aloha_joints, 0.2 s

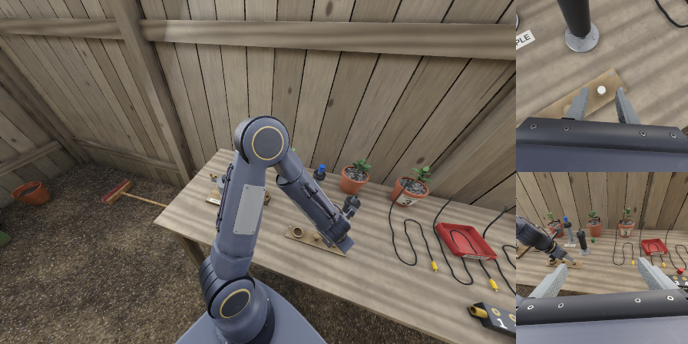R joints 45 -30 -9 125 54 79 71, 299 -285 352, 75 56 -36, 60 -80 1, 110. L joints -11 32 14 124 -89 29 -91, 447 70 77, 48 -10 -87, -19 -98 1, 41. Torso joints 496. Base. Head 46 43. Camera 29 59 696, 51 53 -68, 72 -70 0
[-0.200, 0.560, 0.237, 2.170, -1.561, 0.504, -1.590, 0.38, 0.786, -0.530, -0.150, 2.189, 0.950, 1.374, 1.239, 1.00, 0.496, 0.000, 0.000, 0.000, 0.798, 0.747]

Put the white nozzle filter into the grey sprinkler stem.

[-0.195, 0.634, 0.209, 2.141, -1.676, 0.490, -1.497, 0.38, 0.786, -0.529, -0.151, 2.189, 0.950, 1.375, 1.239, 1.00, 0.496, 0.000, 0.000, 0.000, 0.797, 0.747]
